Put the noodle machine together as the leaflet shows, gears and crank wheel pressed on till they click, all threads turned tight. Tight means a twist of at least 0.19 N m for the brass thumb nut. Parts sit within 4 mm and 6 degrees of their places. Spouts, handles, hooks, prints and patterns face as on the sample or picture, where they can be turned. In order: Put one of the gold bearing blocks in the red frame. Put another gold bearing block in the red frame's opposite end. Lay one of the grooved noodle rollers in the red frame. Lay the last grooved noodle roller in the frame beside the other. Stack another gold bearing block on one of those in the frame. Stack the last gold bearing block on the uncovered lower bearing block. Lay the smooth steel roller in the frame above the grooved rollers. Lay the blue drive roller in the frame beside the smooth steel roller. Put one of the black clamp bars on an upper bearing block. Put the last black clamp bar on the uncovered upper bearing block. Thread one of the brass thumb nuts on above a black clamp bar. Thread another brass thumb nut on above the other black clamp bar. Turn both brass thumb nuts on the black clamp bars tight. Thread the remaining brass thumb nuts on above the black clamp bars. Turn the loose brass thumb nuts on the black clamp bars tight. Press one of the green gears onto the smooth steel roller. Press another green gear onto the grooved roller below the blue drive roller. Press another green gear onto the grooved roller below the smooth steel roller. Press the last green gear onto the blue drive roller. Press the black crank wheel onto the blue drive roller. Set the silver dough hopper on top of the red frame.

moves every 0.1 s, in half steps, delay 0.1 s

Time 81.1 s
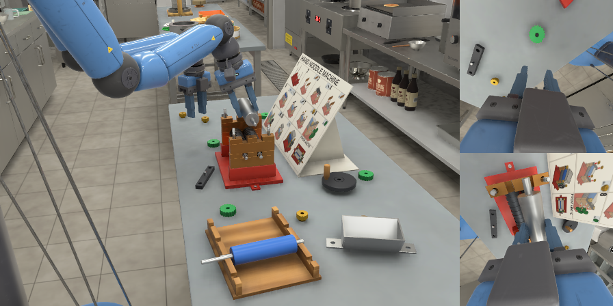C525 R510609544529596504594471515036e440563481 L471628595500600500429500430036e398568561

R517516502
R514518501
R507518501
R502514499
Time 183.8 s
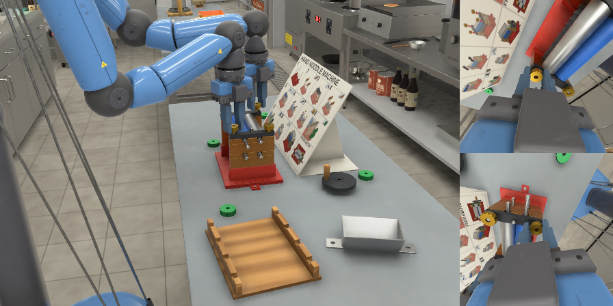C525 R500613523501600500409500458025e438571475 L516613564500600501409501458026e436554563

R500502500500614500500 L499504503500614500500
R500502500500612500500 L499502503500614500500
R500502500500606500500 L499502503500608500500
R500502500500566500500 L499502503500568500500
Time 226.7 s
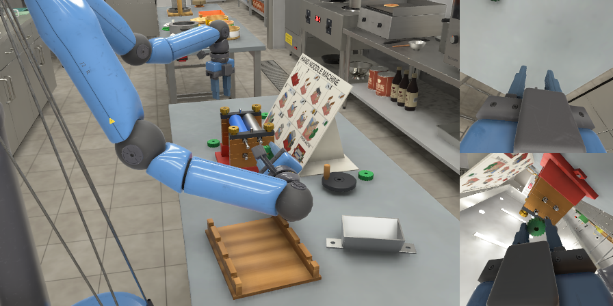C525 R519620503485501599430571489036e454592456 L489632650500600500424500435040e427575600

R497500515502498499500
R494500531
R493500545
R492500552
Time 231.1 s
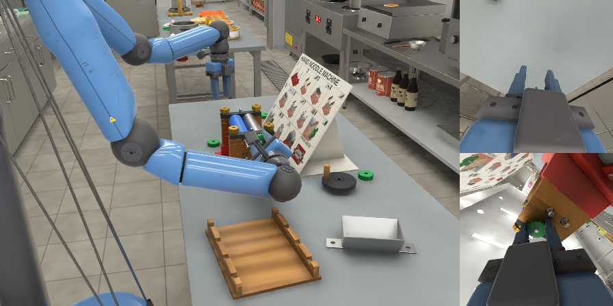C525 R516620522484499599430571489036e450593462 L489632650500600500424500435040e427575600

hold
hold
hold
hold
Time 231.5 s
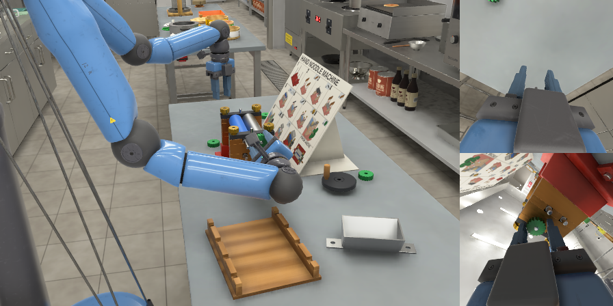C525 R516620521484499599430571489043e451593462 L489632650500600500424500435040e427575600

hold
R500500500
R501500490
R503500476
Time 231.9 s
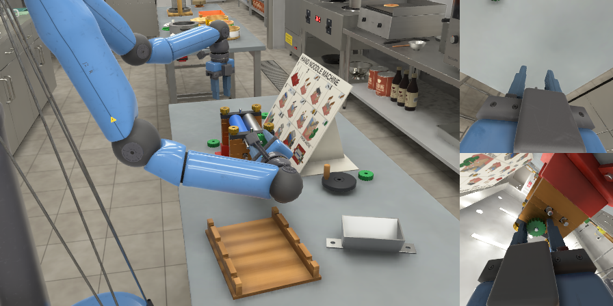C525 R516620521483500599430571488043e451593462 L489632650500600500424500435040e427575600

R501498456496500500517
R491494434490500499500
R469490439480500497500
R444486469469498494500
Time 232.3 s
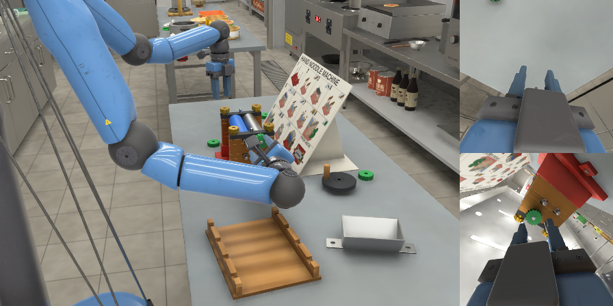C525 R515619510484505599431571485044e450593460 L489632650500600500424500435040e427575600

R428482494463498495500
R419480506459498495500
R409480518453496494500
R404482528448496492500
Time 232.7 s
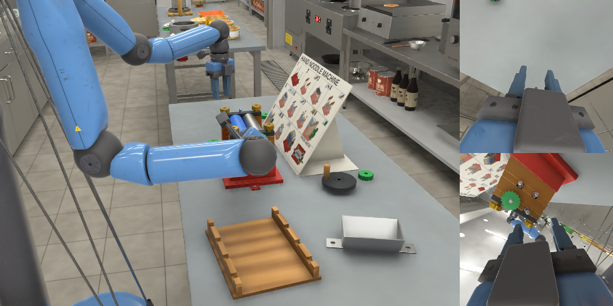C525 R499616509483535592434565463060e432598461 L489632650500600500424500435040e427575600

R398486538443496492500
R400488546442496491500
R419496556447496490500
R437504564452498492500
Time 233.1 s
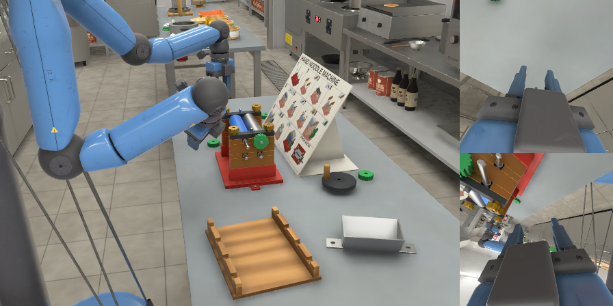C525 R477613518485572568439547437060e414598461 L489632650500600500424500435040e427575600

R455514575455498493500
R473522588458498494500
R487528601462498493500
R501532609466498491500
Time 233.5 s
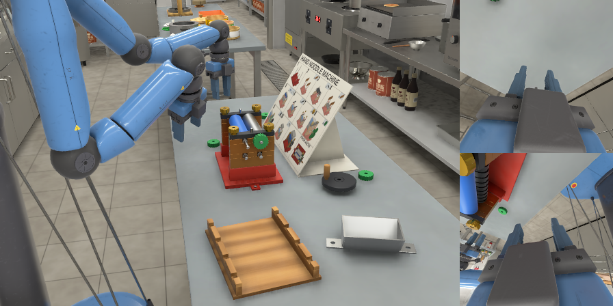C525 R469617535489591540441526424060e420598461 L489632650500600500424500435040e427575600

R514536613468498492500
R524536615474498494500
R530536613477498495500
R535538609478498494500
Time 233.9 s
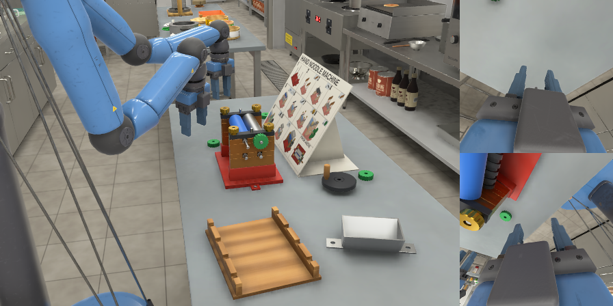C525 R472625559494598517443511419060e434595482 L489632650500600500424500435040e427575600

R536538599483498494500
R533536585485498494500
R527532570488500495500
R523530554494500497500
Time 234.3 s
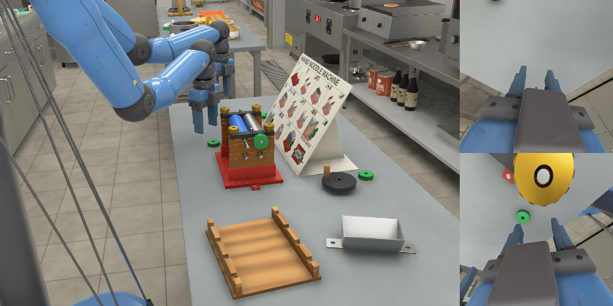C525 R479634579499600503444502417060e442585504 L489632650500600500424500435040e427575600

R516526537496498497500
R510520522
R506512511500500500500
R502504504
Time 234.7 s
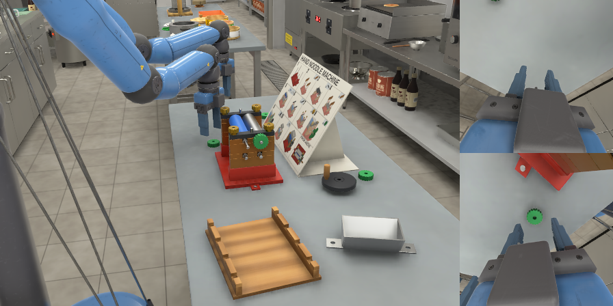C525 R482639586500600500444500417060e446577514 L489632650500600500424500435040e427575600

hold
hold
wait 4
R503512501
R504524500
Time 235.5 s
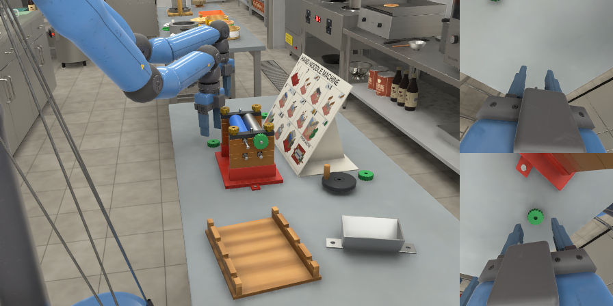C525 R482640586500600500444500417060e446577515 L489632650500600500424500435040e427575600

R503534501
R503540501
R500534500
R499524498
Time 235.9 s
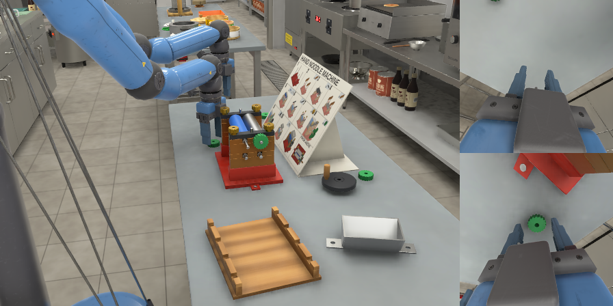C525 R483648586500600500444500417060e447575516 L489632650500600500424500435040e427575600

R500514500
hold
hold
hold
R499498498500498500460
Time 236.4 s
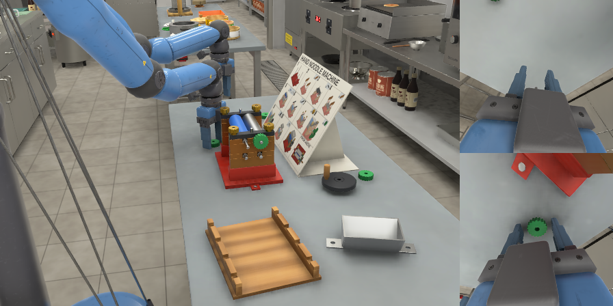C525 R483650586500600500444500417060e448575516 L489632650500600500424500435040e427575600

R500498500500498500460
R500500500500500500460
hold
R500500500500500500460
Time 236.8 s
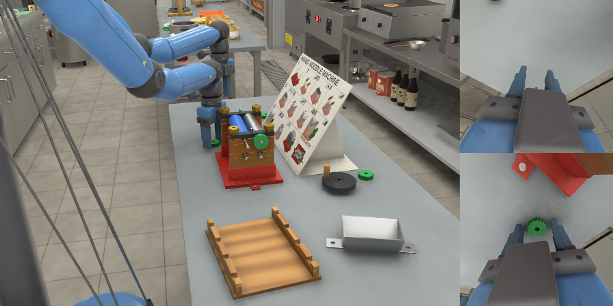C525 R483650586500600500444500417051e448575516 L489632650500600500424500435040e427575600

R500500500500500500463
hold
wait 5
R499482498
R499462498504500503500
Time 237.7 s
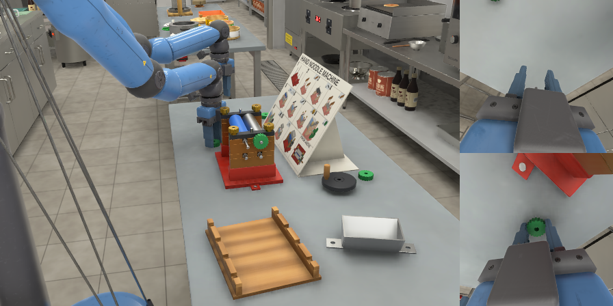C525 R483650586500600500444500417036e448575516 L489632650500600500424500435040e427575600

R504432498516500509500
R509408495530502518500
R516398491545502523500
R520398487555500529500
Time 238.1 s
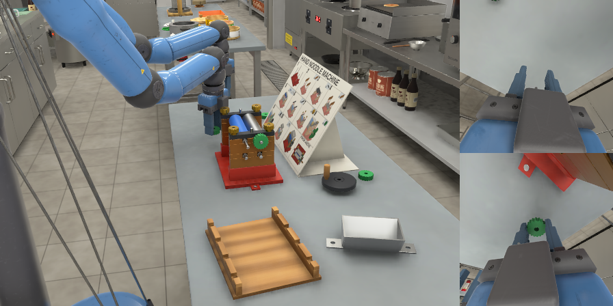C525 R484636586494599512444507418036e448580509 L489632650500600500424500435040e427575600

R524400482561500533500
R529398477564500533500
R534392470563500532500
R541388462562502530500
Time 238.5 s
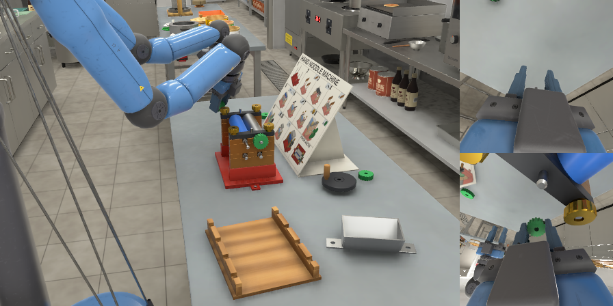C525 R489614582473581553439528426036e451586495 L489632650500600500424500435040e427575600

R547388453558502527500
R550386445555502525500
R554392436548502521500
R556398428544502517500
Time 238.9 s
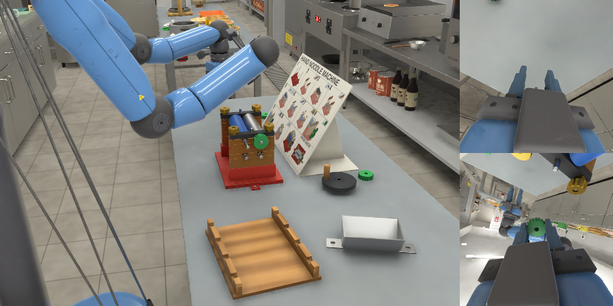C525 R498590572461544581431544443036e456588484 L489632650500600500424500435040e427575600

R557412416539504513500
R557428405535506510500
R551460394532508505500
R542492386528508501500
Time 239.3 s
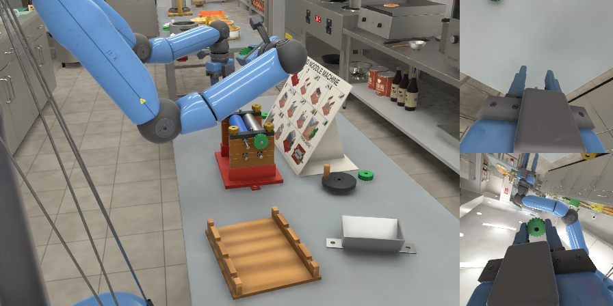C525 R511571554461515591425552459036e462587476 L489632650500600500424500435040e427575600

R528532389520510498500
R515564398513510495500
R503586409510510492500
R496598418506510490500
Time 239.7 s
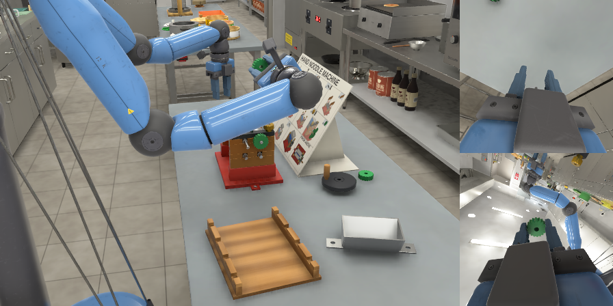C525 R517576530468501595423558473036e458590466 L489632650500600500424500435040e427575600

R492606427504510491500
R488608433502510492500
R485608440500508491500
R483608443500508491500
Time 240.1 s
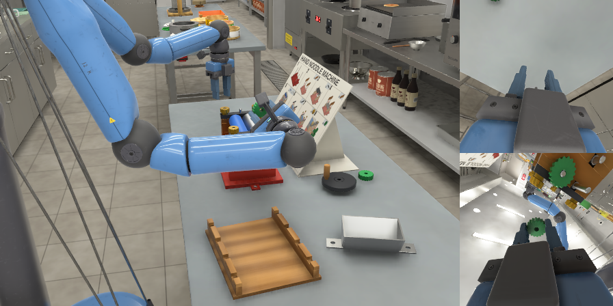C525 R516599513475498597426565482036e451593460 L489632650500600500424500435040e427575600

R484598454500508491500
R485586465499506494500
R486570478497506495500
R487556489497504495500
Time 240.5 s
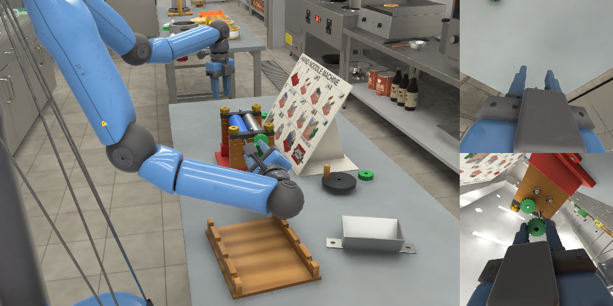C525 R512621503481499598429569487036e450593457 L489632650500600500424500435040e427575600

R491538496500502496500
R496522500499502498500
R496510502
hold
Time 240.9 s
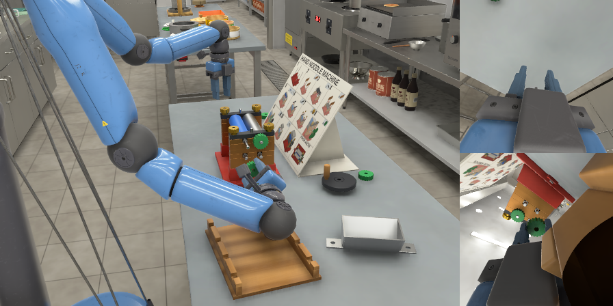C525 R510630501483500599430571488036e450593456 L489632650500600500424500435040e427575600

hold
hold
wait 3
R499500514
R496500530
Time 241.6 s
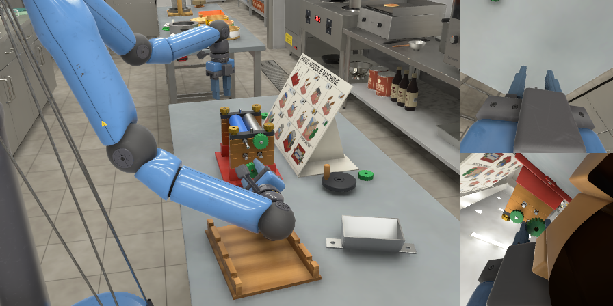C525 R510630501483500599430571488036e450593456 L489632650500600500424500435040e427575600

R492498543500502500500
R489498551
R490500544
R493500533
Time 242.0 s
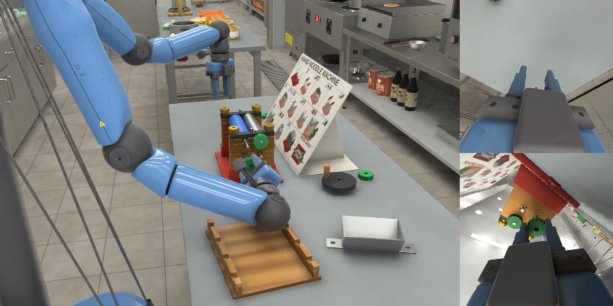C525 R509630510484501599430571488036e447594459 L489632650500600500424500435040e427575600

R495500523
R496500518
R497500515
R496498518
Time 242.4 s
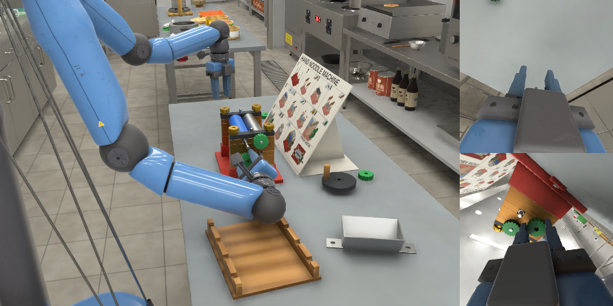C525 R507630516484501599430571488036e445595461 L489632650500600500424500435040e427575600

R497498520
R497500520
R498500513
hold
